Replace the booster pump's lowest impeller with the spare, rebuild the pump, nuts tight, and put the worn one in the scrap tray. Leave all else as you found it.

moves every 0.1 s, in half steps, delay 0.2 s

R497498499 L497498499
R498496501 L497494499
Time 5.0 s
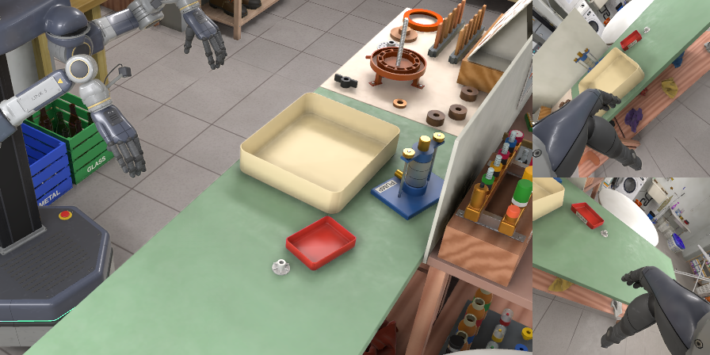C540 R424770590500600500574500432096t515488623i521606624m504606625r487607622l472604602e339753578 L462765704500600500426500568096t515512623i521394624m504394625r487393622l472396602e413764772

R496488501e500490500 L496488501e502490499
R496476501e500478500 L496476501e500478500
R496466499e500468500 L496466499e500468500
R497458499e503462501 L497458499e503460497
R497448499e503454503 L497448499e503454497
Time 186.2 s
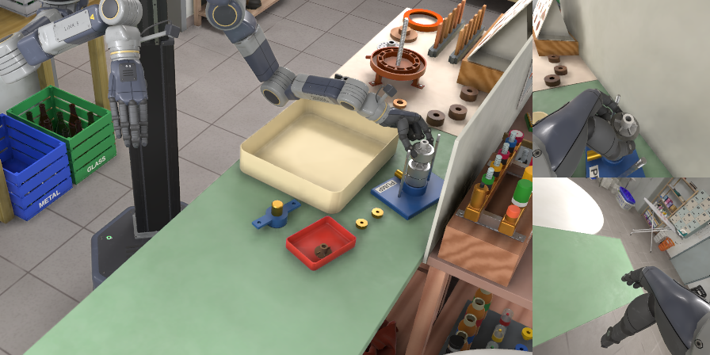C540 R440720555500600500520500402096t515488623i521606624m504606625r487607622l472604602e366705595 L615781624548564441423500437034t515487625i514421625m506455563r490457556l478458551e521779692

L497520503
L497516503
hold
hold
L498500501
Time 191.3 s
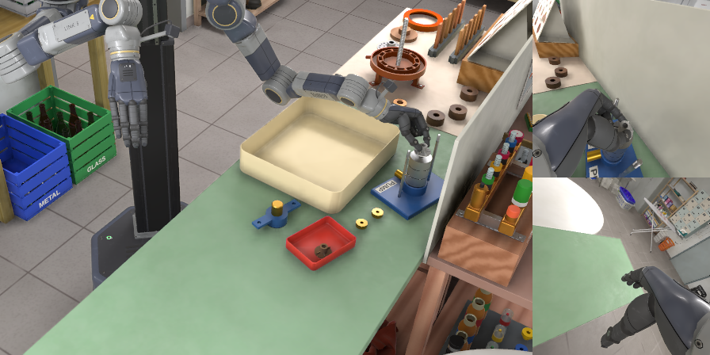C540 R440720555500600500520500402096t515488623i521606624m504606625r487607622l472604602e366705595 L614777624548564441423500437005t515468624i515440626m506456569r490460561l480461555e522778692

L502498504496500511500m500500497r500499497l500499498
L499506503
L499514503m500500497
L498522501
L498522501m500499498r499499499l500499499
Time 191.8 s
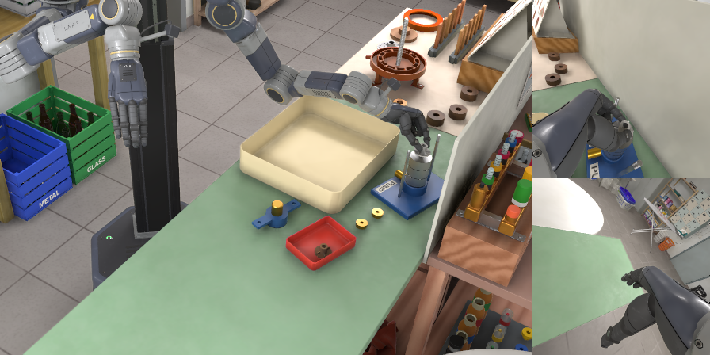C540 R440720555500600500520500402096t515488623i521606624m504606625r487607622l472604602e366705594 L614778624545565439423495437005t516468624i515440626m507456565r490459557l479460552e523777692

L496522502
L496520502
L498514501t500479493r500498499
hold
hold
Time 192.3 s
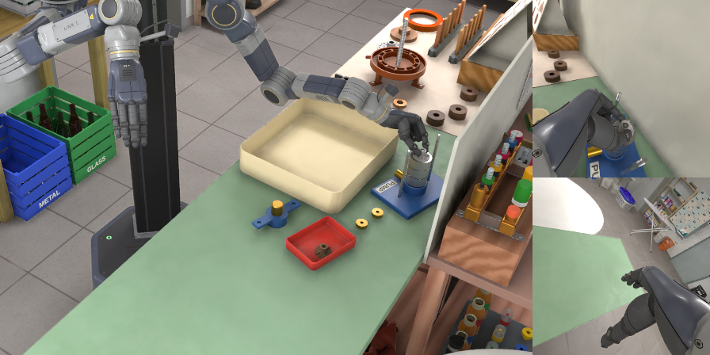C540 R440720555500600500520500402096t515488623i521606624m504606625r487607622l472604602e366705594 L614781624546565439423496437006t517468624i515440626m507455563r490458556l478459551e521778692

hold
Lt499489497i501510497
L499510503t501500500i500501500
Lt500502500i500499500
Lt500502500i500497500
Lt499503500i499495500
L498506501t498507500i499490500m500500502r500501502l500501502
L493498508t497514500i499482500m500501505r500502504l501503503
L485486516501502502500t496515499i499481499m500501504r500502507l500502505
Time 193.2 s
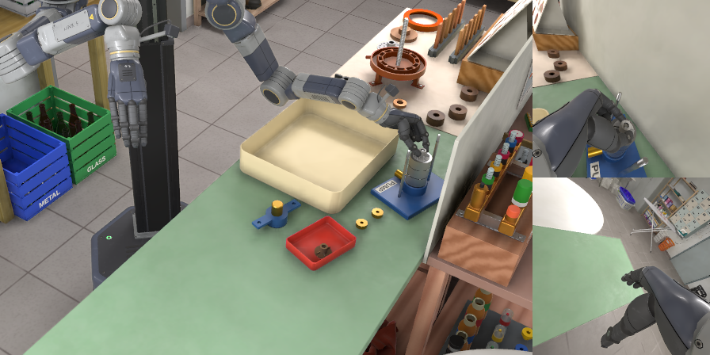C540 R440720555500600500520500402096t515488623i521606624m504606625r487607622l472604602e366705594 L614782624546565439423496437010t518472625i516438625m507455563r490457556l478459551e521779692

L470472521507508501500t498506499i499484499m500501507r500501504
L449464515513516500500t499500500i500498500m500500506l500500502e491504519
L431476499518524501500t500497500i500504501m500500506r500500502l501500502e486506517
L418492481521528502500i500506501e480510509
L415504469522530501500r500500502e481512502
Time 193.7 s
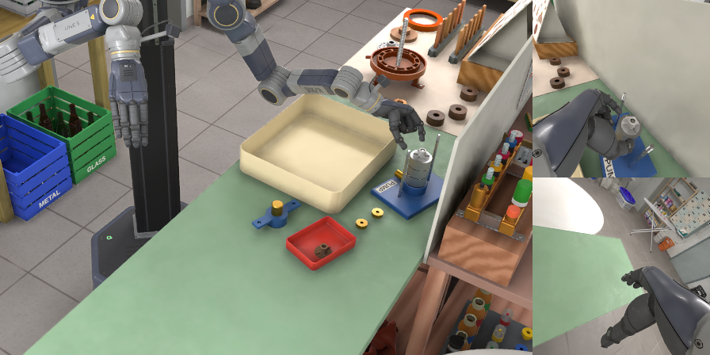C540 R441720555500600500520500402096t515488623i521606624m504606625r487607622l472604602e366705594 L606776627540570440417499444031t515484624i515419625m507457572r490459562l478461556e519780695

L417512463522530501500i500502500r500500502l500500502e485510500
L417514464522530501500e488506497
L417512464522530501500e491504495
L417512464522528501500r500501501l500500501e497502493
L418512461522528501500e502500490
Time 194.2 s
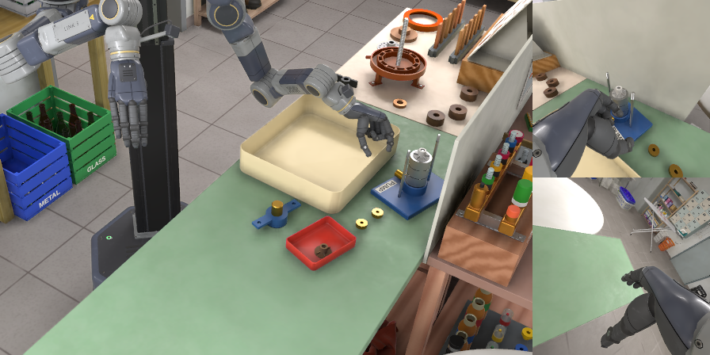C540 R440720555500600500520500402096t515488623i521606624m504606625r487607622l472604602e366705595 L582779618524582448405508470027t515482624i515425625m507457574r490459565l479461559e513783696

L418514461522530501500e507498486
L418514461522530501500e510496484
L419512463522530501500e517492479
L419512463522530501500e521490475
L416514462522530501500e522488468
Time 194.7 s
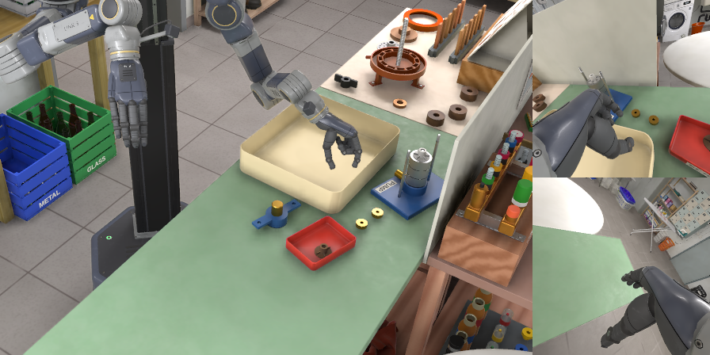C540 R440720555500600500520500402096t515488623i521606624m504606625r487607622l472604602e366705595 L559784608511592463401511500027t515482624i515425625m507457574r490460566l478461560e514783693

L416514462522528501500e524486462
L416514462522528501500e524482456
L418516461522530501500e521482451
L419520463523530502500e517482446
L422524465522528501500e511484447
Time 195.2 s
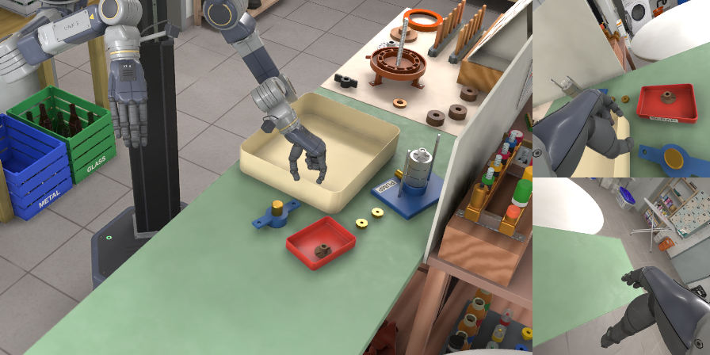C540 R440720555500600500520500402096t515488623i521606624m504606625r487607622l472604602e366705594 L536788597503598482405508530027t515482624i515425625m507457574r490460566l478461560e519779684

L438532471518524501500e501490460
L458536480513520500500e498496477
L479522492507512501500
L494506501
hold
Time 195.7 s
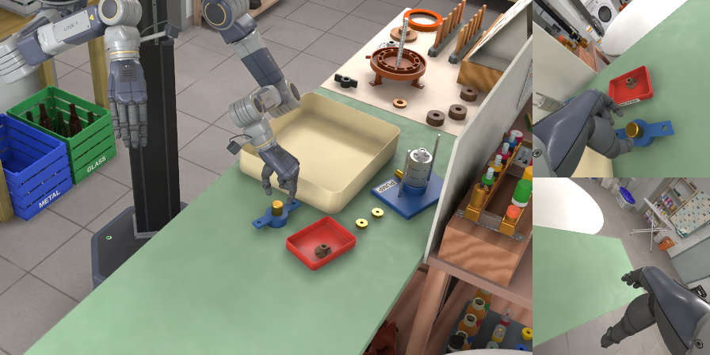C540 R440720555500600500520500402096t515488623i521606624m504606625r487607622l472604602e366705595 L520796590500600499414501550027t515482624i515425625m507457574r490460566l478461560e521776672

hold
hold
hold
L498512501
L497524503
L497528503
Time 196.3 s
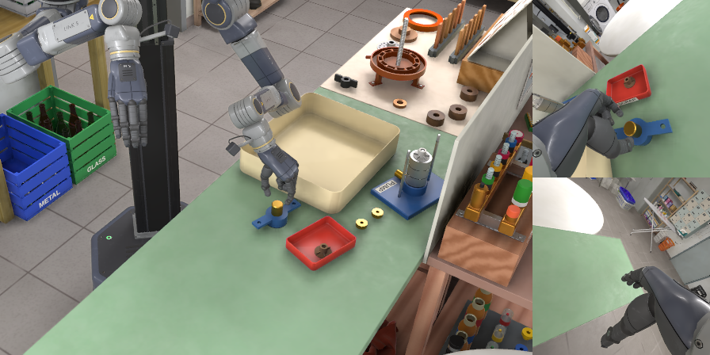C540 R440720555500600500520500402096t515488623i521606624m504606625r487607622l472604602e366705595 L519797590500600500414500552027t515482624i515425625m507457574r490460566l478461560e521776672

L499526503
L499520503
L499514503
L498508501
hold
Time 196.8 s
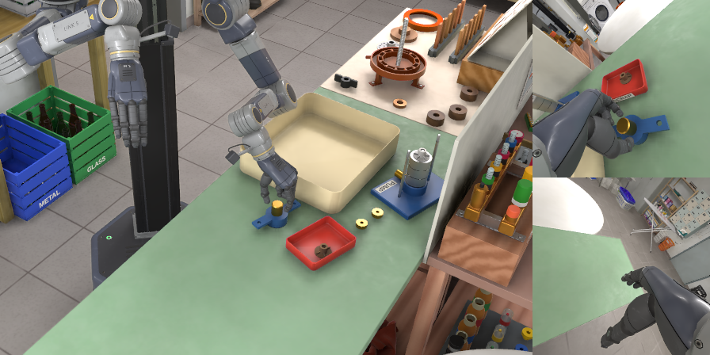C540 R440720555500600500520500402096t515488623i521606624m504606625r487607622l472604602e366705595 L519804590500600500414500552027t515482624i515425625m507457574r490460566l478461560e519779675

hold
hold
Lt500496500i500505500
hold
Lt500496500i500505500
Lt500496500i500505500
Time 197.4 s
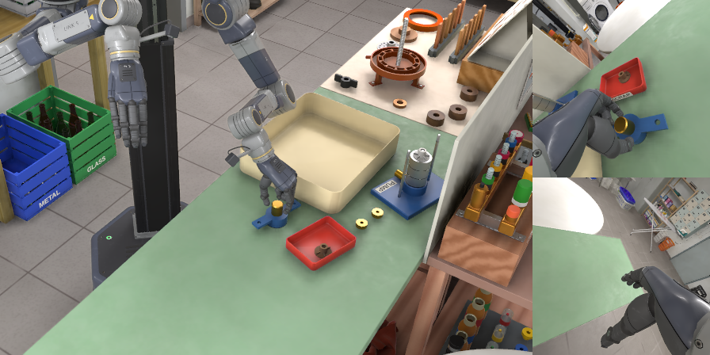C540 R440720555500600500520500402096t515488623i521606624m504606625r487607622l472604602e366705595 L519805590500600500414500552024t515480624i515427625m507457574r490460566l478461560e518779676

Li500505500
Lt500497500i500505500
L499498503t500497500i500500499
Lt500496500i500499499
Li500499500
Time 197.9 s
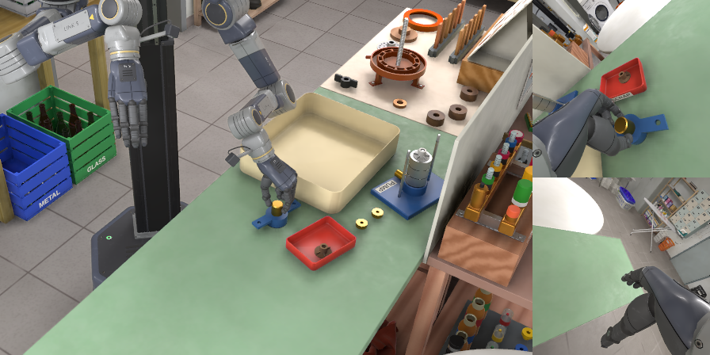C540 R440720555500600500520500402096t515488623i521606624m504606625r487607622l472604602e366705595 L519805590500600500414500552017t515476624i515432626m507457574r490460566l478461560e518779676

Lt500501500
Lt500494499i501508499m500500499r500500499l501500499
Lt501486496i502516496m500500497r500500497l501500497
Lt502479494i503521494
Li503519494m500500497r500500497l501500497
L499492503t502479494i503520494m500500497r500500497l501499497
L499480503m500500497
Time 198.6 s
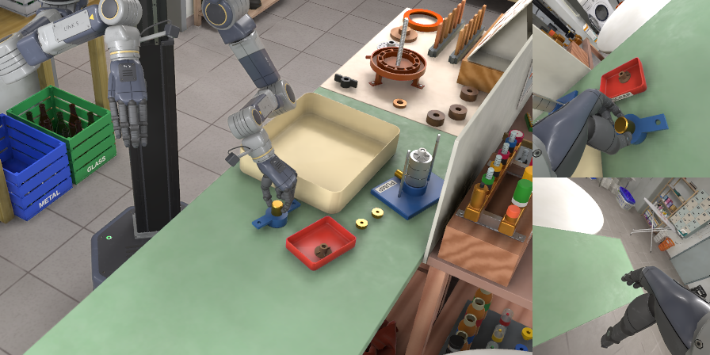C540 R440720555500600500520500402096t515488623i521606624m504606625r487607622l472604602e366705595 L519805590500600500414500552013t515472624i515433625m507456572r490460563l479461557e518779676

L503454501m500500497r500500497l500500498
L505428502m500500497r500500497l500500498e528472470
L513408509e536466468
L528400518m500500497r500499498l500499498e537464474
L547408525e537466489
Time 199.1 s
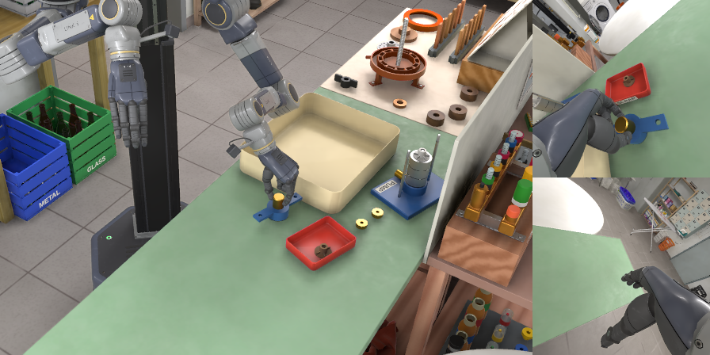C540 R440720555500600500520500402096t515488623i521606624m504606625r487607622l472604602e366705595 L519797590500600500414500552012t515471624i516433625m507456567r490460559l479461554e521776672

L567426535e535472510
L581448542m500499498r499499499l500499499e532482531
L590466547e525490546
L593476548e521494550
L593480548r500499499l500499500e517494547
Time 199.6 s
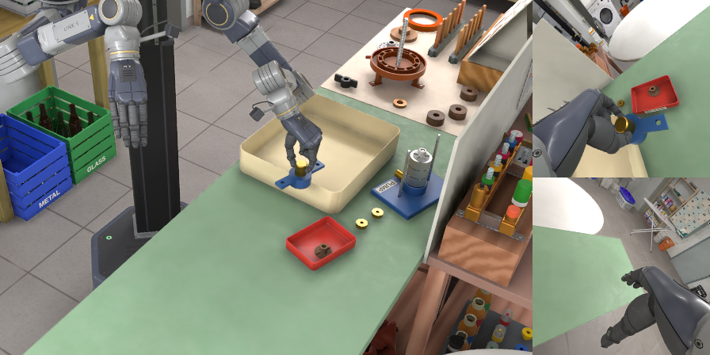C540 R440720555500600500520500402096t515488623i521606624m504606625r487607622l472604602e366705595 L535775598500600500414500552012t515471624i516433625m507456564r490459557l479460552e531769673

L594480547e517490545
L594480547e515488542
L593480548e515486537
L591480548e517484532
L593478548e518480529
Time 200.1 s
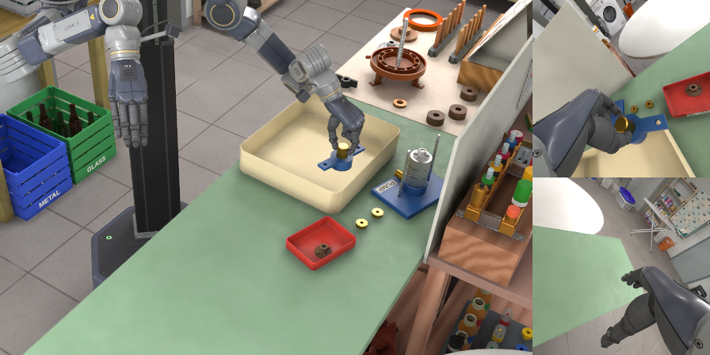C540 R440720555500600500520500402096t515488623i521606624m504606625r487607622l472604602e366705595 L562771610500600500414500552013t515471624i516433625m507455563r490458556l478458551e535766687

L593478548e519476527
L593478548e519474522
L594480545e521470517
L596482531
L598486512499502498500
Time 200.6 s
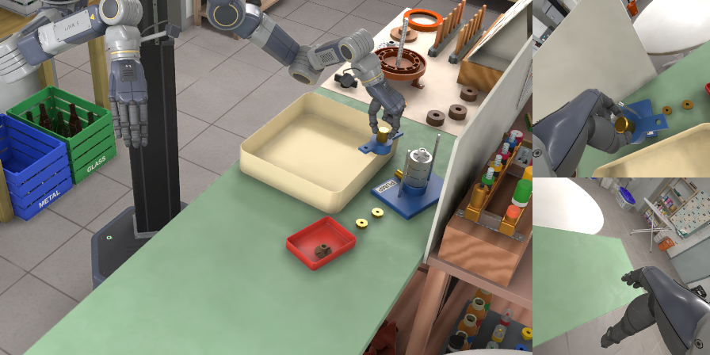C540 R441720555500600500520500402096t515488623i521606624m504606625r487607622l472604602e366705595 L589766623499600500414500552013t515471624i516432625m507455563r490458556l478458551e540761695

L584490492
L561496474
L533498471
hold
L497492497
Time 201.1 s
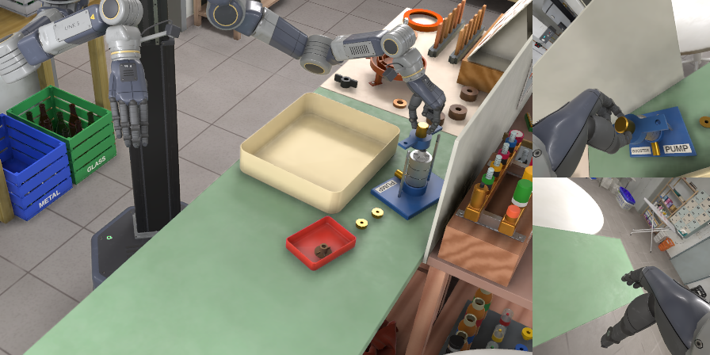C540 R441720555500600500520500402096t515488623i521606624m504606625r487607622l472604602e366705595 L613764625499600500415499553013t515471624i516433625m507455563r490458556l478458551e547750691

hold
hold
hold
hold
hold
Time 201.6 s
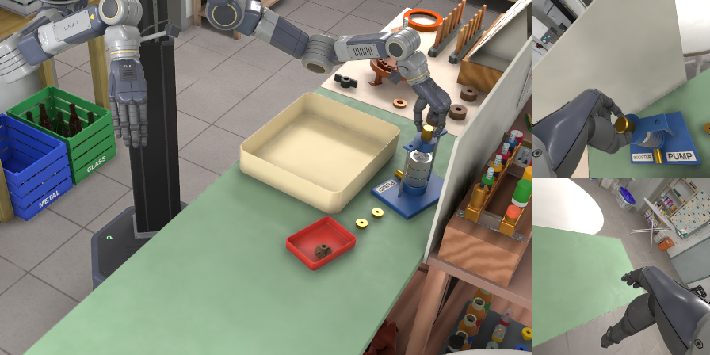C540 R440720555500600500520500402096t515488623i521606624m504606625r487607622l472604602e366705595 L615764623500600500415500553013t515471624i516432625m507455563r490458556l478458551e547749690

hold
L496494502
hold
hold
L496498502
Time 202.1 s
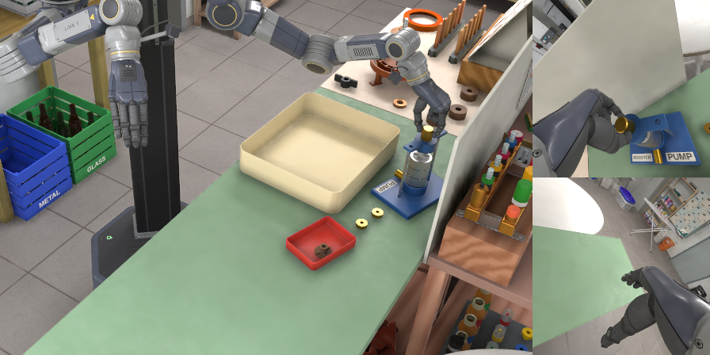C540 R440720555500600500520500402096t515488623i521606624m504606625r487607622l472604602e366705595 L615764623500600500415500553013t515471624i516432625m507455563r490458556l478458551e547749689

L497502503
L497508503500502500500
L497512503
L496520502500500500500
L496524502
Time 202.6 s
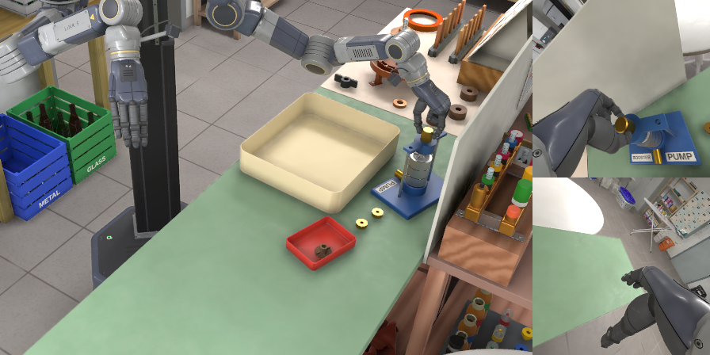C540 R441720555500600500520500402096t515488623i521606624m504606625r487607622l472604602e366705595 L615766623500600500415500553013t515471624i516432625m507455563r490458556l478458551e547750690

L496522502e495508504
L496514502
L496504502
hold
hold
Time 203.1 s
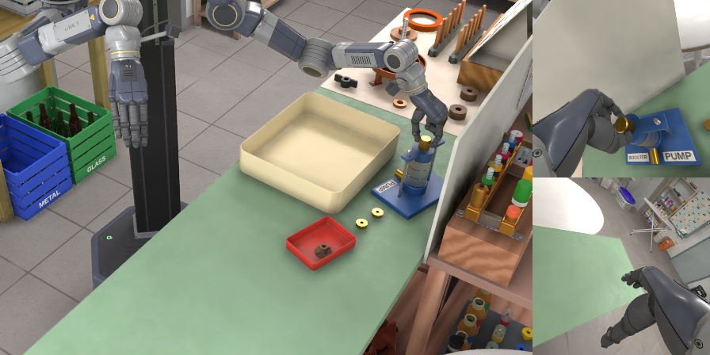C540 R441720555500600500520500402096t515488623i521606624m504606625r487607622l472604602e366705595 L615773623500600500415500553013t515471624i516433625m507455563r490458556l478458551e545753691

hold
L498498501t502490497i501511497
Lt500499500i500500501
Lt500501500i500498500
Lt500502500i500497500
Lt500503500i500497500
L497496503t500509500i500493500m500501503r500501502l500501501
L497486503t500508500i500495500m500501506r500503503l500500503
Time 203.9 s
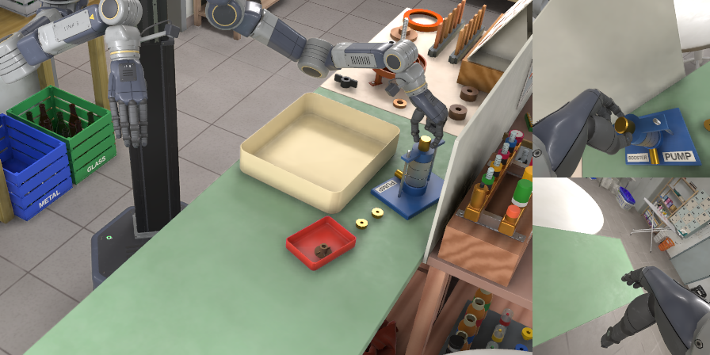C540 R440720555500600500520500402096t515488623i521606624m504606625r487607622l472604602e366705595 L615773623500600500415500553017t515474624i515430626m507455563r490458556l478458551e545753691

L496474500t500505500r500501506l500501504
L488470492m499500506r500501504l501503504
L477474484500504500500m499500506r500500503l501502505
L458490467500506500500r500500502
L442506450500508500500r500500502l500500502
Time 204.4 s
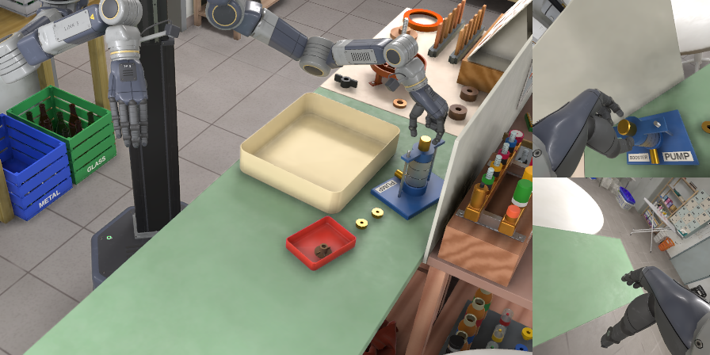C540 R440720555500600500520500402096t515488623i521606624m504606625r487607622l472604602e366705595 L613768622500600500416500553026t515482624i515424626m506457570r490460562l478461556e546752690

L431518442500510500500r500500502l500500502e489518481
L427524437500510500500r500500502e488518479
L424526436500510500500r500500502
L425526438500510500500
L430532440500510500500
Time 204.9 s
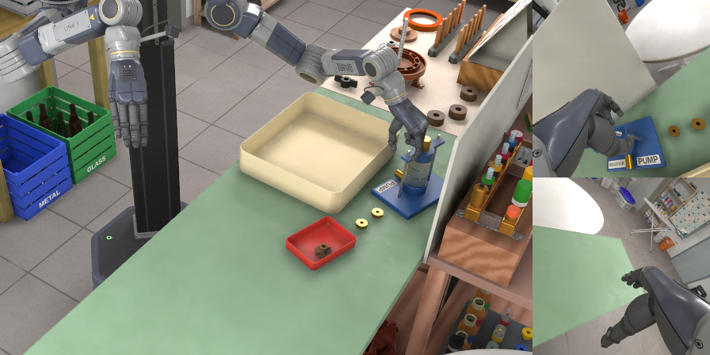C540 R440720555500600500520500402096t515488623i521606624m504606625r487607622l472604602e366705595 L596772606500600500420500561026t515482624i515424626m506457574r490460565l478461560e544755685

L434542443500510500500
L440558451500510500500e478524481
L451574461498510501500e476528491
L466584474498510501500e472532497
L478588481500510500500e474530501
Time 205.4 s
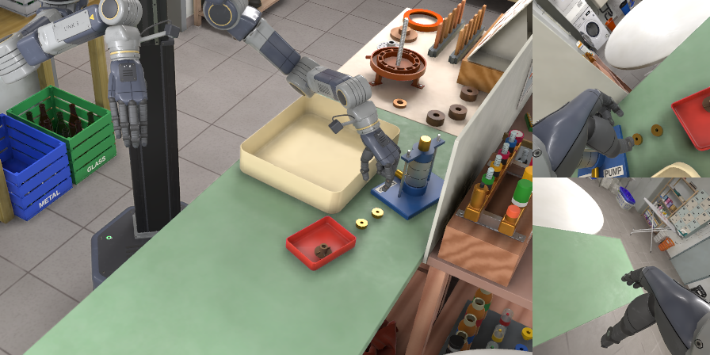C540 R440720555500600500520500402096t515488623i521606624m504606625r487607622l472604602e366705595 L580783591500600500426500567026t515482624i515424626m506457574r490460566l478461560e538762678

L487576491500508500500e479522503
L495558498499506498500
L496530502
L497508503
hold
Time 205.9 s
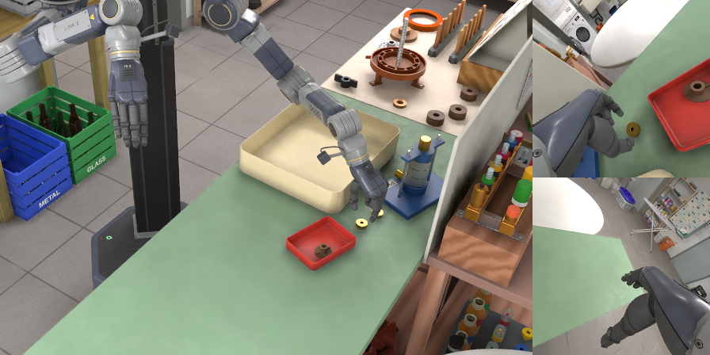C540 R440720555500600500520500402096t515488623i521606624m504606625r487607622l472604602e366705595 L575806586500600500432500573026t515482624i515424626m506457574r490460566l478461560e532769679

hold
hold
L498496501
hold
L499494503
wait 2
L498498501
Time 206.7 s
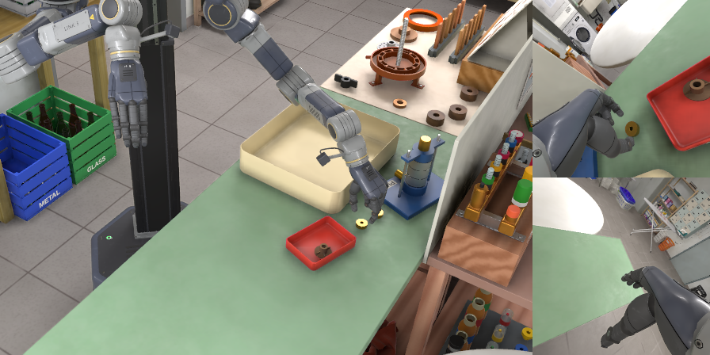C540 R440720555500600500520500402096t515488623i521606624m504606625r487607622l472604602e366705595 L575806586500600500432500573026t515482624i515424626m506457574r490460566l478461560e532769679

hold
L498506501
L496518502
L496526502
L496526502500502500500
L496522502
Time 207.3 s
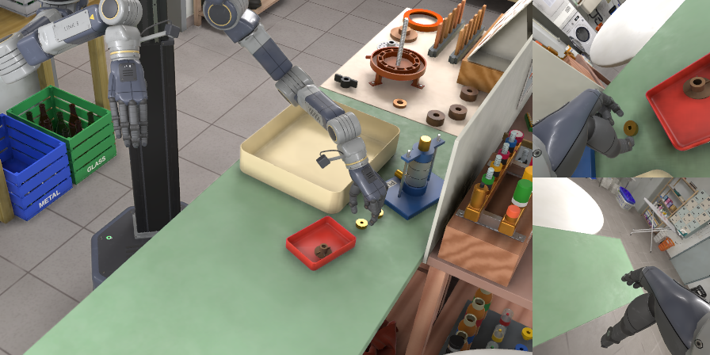C540 R440720555500600500520500402096t515488623i521606624m504606625r487607622l472604602e366705595 L575809586500600500432500573026t515482624i515424626m506457574r490460566l478461560e531770679

L498516501
L498510501
hold
hold
hold
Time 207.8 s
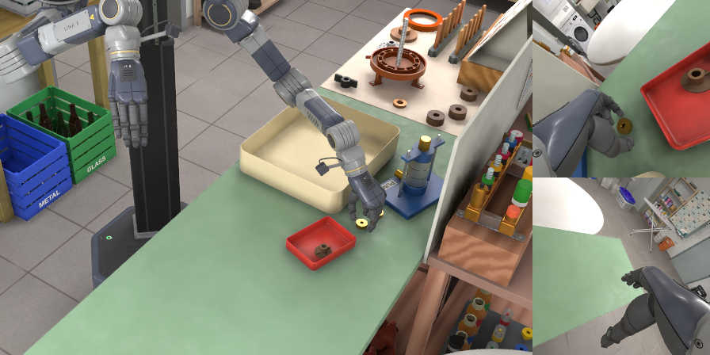C540 R440720555500600500520500402096t515488623i521606624m504606625r487607622l472604602e366705595 L575814586500600500433500574026t515482624i515424626m506457574r490460566l478461560e529771679

Lt500495500i500506500
hold
Lt500495500i500506500
Lt500496500i500506500
Lt500496500i500506500
Lt500496500i500507500
Lt499500500i500503499
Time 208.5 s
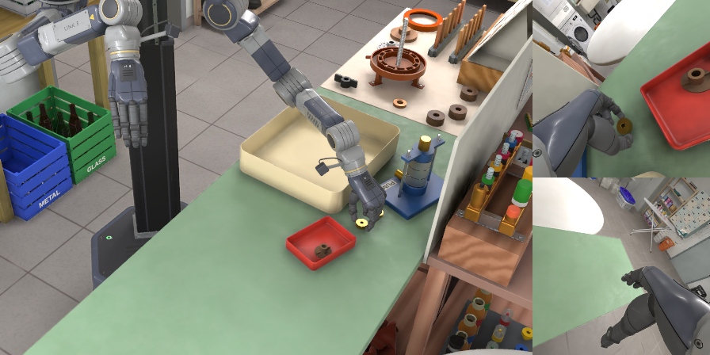C540 R440720555500600500520500402096t515488623i521606624m504606625r487607622l472604602e366705595 L575814586500600500433500574018t515477625i516430626m506457574r490460566l478461560e529771679

Lt500494499i500507498l500500499
Lt501488497i501511496m500500497r500500497l501500497
Lt502484496i502514496
L498492501m500500497r500500497
L498478501t501484496i502514496m500500497r500500497l501500497
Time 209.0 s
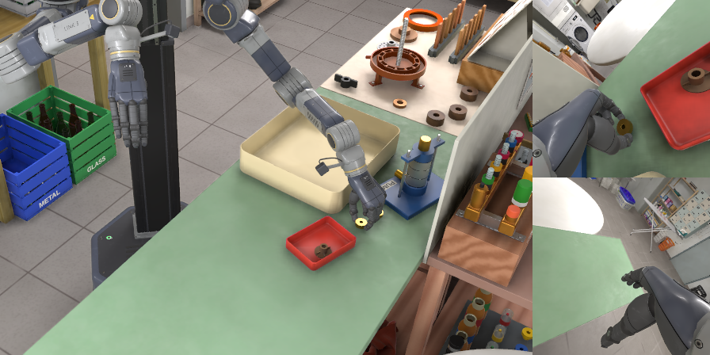C540 R440720555500600500520500402096t515488623i521606624m504606625r487607622l472604602e366705595 L575814586500600500433500574015t515475625i515435626m506457574r490460566l478461559e529771679

L495456504500494500500t501485496m500500497
L492434510500486500500m500500497r500500497
L488414517500482500500i502515496m500500497r500500497l500500498e517484499
L481404522500480500500e519480498
L486402533500478500500m500500497r500499498l500499498e519480498
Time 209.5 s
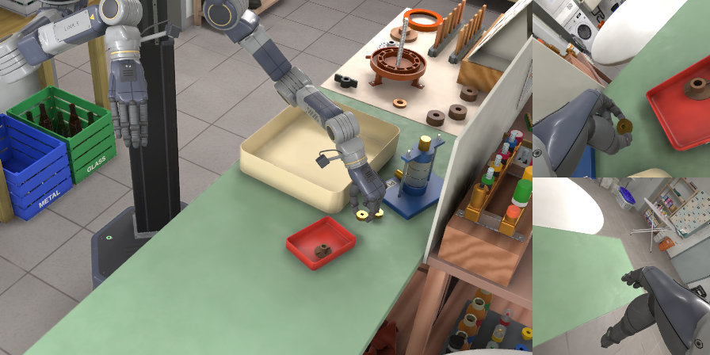C540 R440720555500600500520500402096t515488623i521606624m504606625r487607622l472604602e366705595 L574805587500600500429500570013t515474624i516435625m506456568r490460561l479461555e530770679

L500406547500478500500e521480502
L521416559500478500500m500499497r500499498e523478507
L539432566501478502500r499499499l500499499e522478514
L557446571501478502500e522478519
L566456571502478499500e519478522
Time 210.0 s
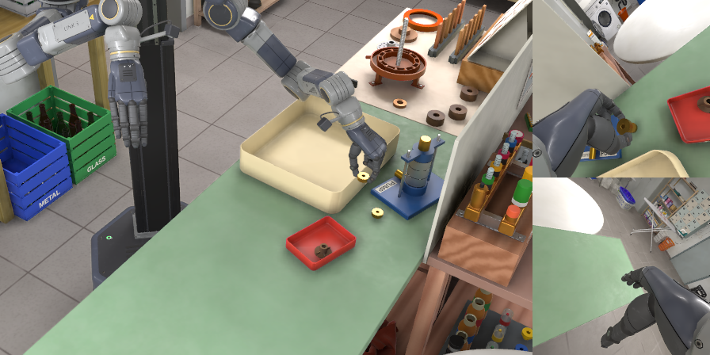C540 R440720555500600500520500402096t515488623i521606624m504606625r487607622l472604602e366705595 L574780597500600499416501554013t515473624i516435626m506456564r491460558l479460552e536766681

L569464572502478499500t502485496r500498499l500499499e519478522
L569466572500478500500e519478522
L570468571500478500500e518476520
L570466571502478499500
L570466571500478500500
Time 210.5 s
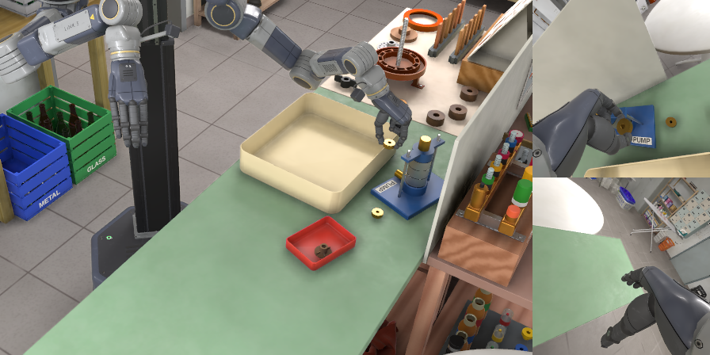C540 R440720555500600500520500402096t515488623i521606624m504606625r487607622l472604602e366705595 L590770615500600500407500537014t515473624i516435626m506455563r490458557l478458551e541760687

L572468570500478500500
L571476562501478497500
L567484549501480497500e517470508
L556502525499484498500
L543522493500486500500
